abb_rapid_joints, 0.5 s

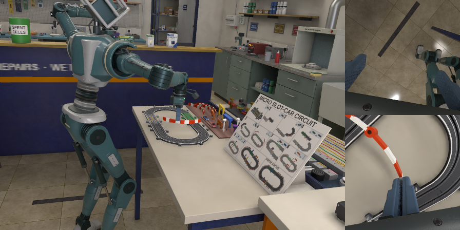R joints 104 97 -120 132 -102 80 84, 281 -382 70, 0 0 -100, -75 -66 0, 3. L joints 13 129 -9 108 128 -85 8, 326 445 319, 0 0 -100, 0 -100 0, 110. Torso joints 433. Base. Camera -694 -1444 581, 62 71 -33, 76 -64 6
T_ROB_R: MoveAbsJ [104.4,97.4,-119.9,131.9,-102.2,79.5,84.5], vmax, fine, tool0;
T_ROB_R: g_MoveTo 2.7;
T_ROB_L: MoveAbsJ [12.8,128.6,-9.0,107.7,127.8,-84.8,8.4], vmax, fine, tool0;
T_ROB_L: g_MoveTo 110.0;
Set_torso [432.7];
Set_base [0.0,0.0,0.0];

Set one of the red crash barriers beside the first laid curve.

T_ROB_R: MoveAbsJ [103.7,118.3,-117.6,138.0,-106.0,84.9,92.0], vmax, fine, tool0;
T_ROB_R: g_MoveTo 0.0;
T_ROB_L: MoveAbsJ [12.7,128.7,-8.8,107.5,127.9,-84.9,8.4], vmax, fine, tool0;
Set_torso [431.6];
Set_base [0.1,0.1,0.0];
